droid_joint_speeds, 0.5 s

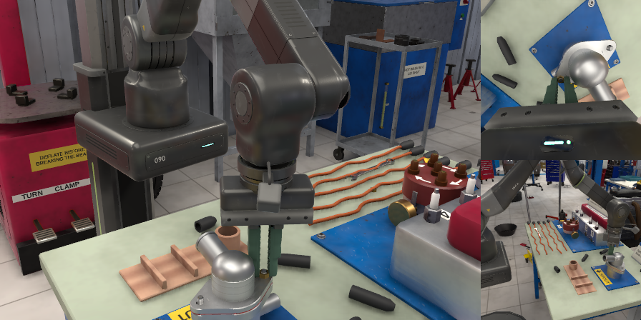R joints 13 56 69 0 55 24, 626 -201 89, 0 0 -100, -61 -79 0, 11. Torso joints 502. Camera 1006 -579 465, -69 61 -39, 66 75 1

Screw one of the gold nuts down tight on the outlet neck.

[-0.01, 0.01, -0.02, 0.01, 0.01, 1.83, 1.00, 0.000]
